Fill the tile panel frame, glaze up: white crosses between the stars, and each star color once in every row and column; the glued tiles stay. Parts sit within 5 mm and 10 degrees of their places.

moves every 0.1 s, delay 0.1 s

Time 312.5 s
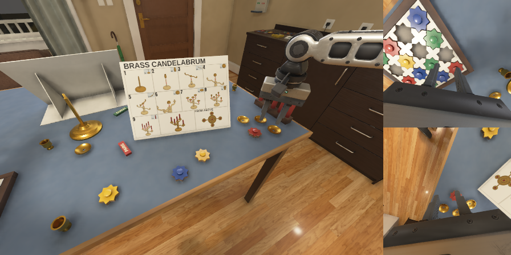C543 R569576346500600500411500546037e613511291 L345588294500600500538500592037e375530228

R506529532 L549502502
R505529530 L551502502
R504528526 L551502503
R503525518e488509511 L551503502
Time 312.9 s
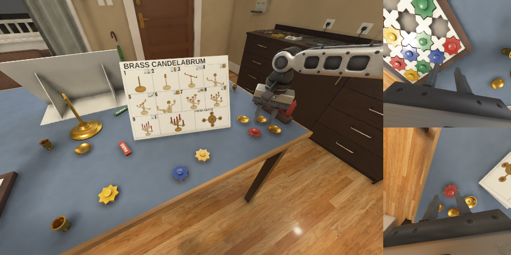C543 R571588359500600499411501546037e606516299 L366588295500600500538500592037e375530223

R502522510e491506508 L551503502
R501516504 L551502502
R501511501 L551502503
R500506500 L551502503
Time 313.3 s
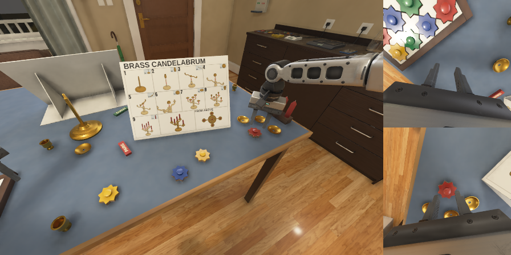C543 R572598365500600499411500546037e602519304 L388590296500600500538500592037e375531225

L551502502
L551502502e502499525
L551502502
L550502503
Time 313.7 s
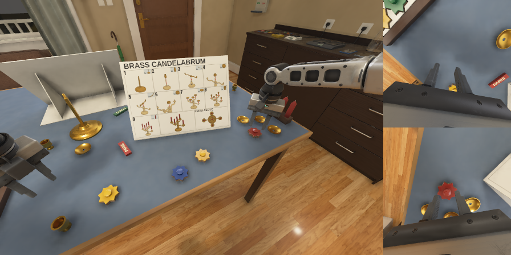C543 R572599365500600500411500546037e602520304 L411590297500600500538500592037e375531234

L549503502
L547504502
L543507502
L533512501
